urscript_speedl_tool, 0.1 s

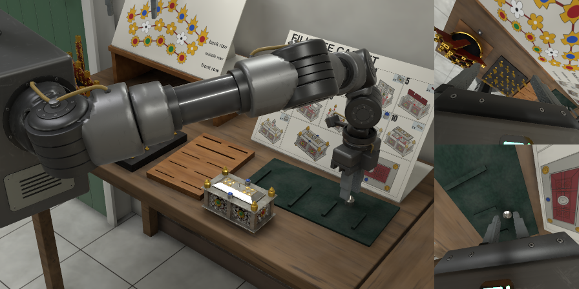R 297 745 1023, 0 100 0, 73 0 68, 28. L -222 500 1483, 0 100 0, 98 0 -20, 110. Base. Camera 788, 0 52 85, 100 -1 0

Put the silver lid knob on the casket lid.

speedl(in_tool([-0.005, -0.001, 0.053, 0.00, 0.00, 0.00]), a=5) # right
rq_move(189) # right
speedl(in_tool([0.000, 0.000, 0.000, 0.00, 0.00, 0.00]), a=5) # left
rq_move(0) # left
set_base([0.000, 0.000, 0.00])
